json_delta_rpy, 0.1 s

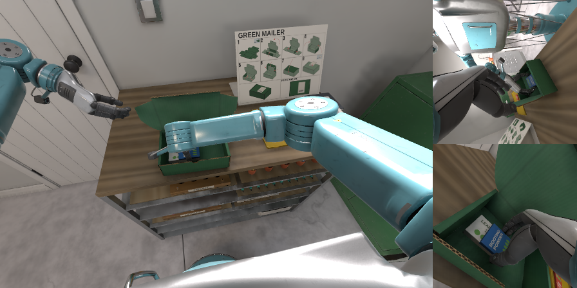R 503 11 37, 0 -9 -100, 100 -4 1, 60, tips 15 7 125, 21 82 126, 4 82 126. L 558 178 214, 36 -68 -64, 88 47 0, 34, tips 15 -23 124, 21 -71 126, 4 -72 126. Base. Camera 125 -15 545, 60 -12 -79, -20 -98 0

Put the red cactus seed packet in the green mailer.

{"right": {"grip": 0.71}}
